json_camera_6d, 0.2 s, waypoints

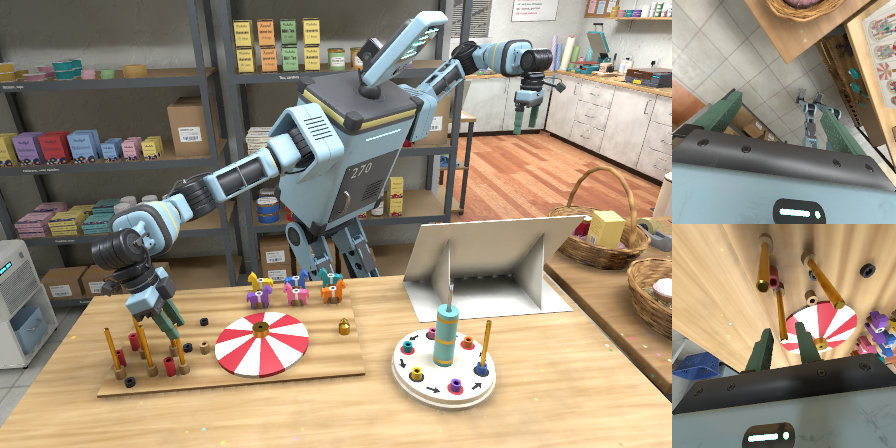R -343 221 919, 36 83 44, -7 -44 89, 32. L 629 -323 1433, 2 90 44, -69 33 -64, 110. Base. Camera 727, -2 -90 -44
{"right": {"position": [-0.343, 0.221, 0.919], "rotation": [-0.931, 0.350, 0.099, -0.072, -0.443, 0.894], "gripper": 0.032}, "left": {"position": [0.629, -0.323, 1.433], "rotation": [0.720, 0.287, -0.631, -0.693, 0.327, -0.642], "gripper": 0.110}, "base": [0.000, 0.000, 0.000]}

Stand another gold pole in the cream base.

{"right": {"position": [-0.343, 0.228, 0.923], "rotation": [-0.932, 0.350, 0.099, -0.071, -0.441, 0.895], "gripper": 0.032}, "left": {"position": [0.630, -0.323, 1.433], "rotation": [0.720, 0.287, -0.631, -0.693, 0.327, -0.642], "gripper": 0.110}, "base": [0.000, 0.000, 0.000]}
